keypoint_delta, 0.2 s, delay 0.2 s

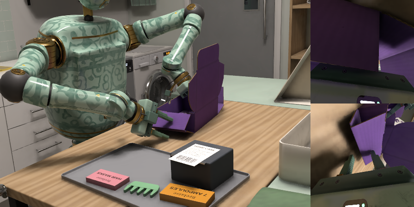R 12 420 1219, 72 53 44, 29 -81 51, 50. L 168 429 1478, 57 76 -31, 48 0 88, 2. Base. Camera 459, -2 26 96, 100 6 0

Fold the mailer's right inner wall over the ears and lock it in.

R515479523500499503499497502 L500504500499499495504499503 B500500500
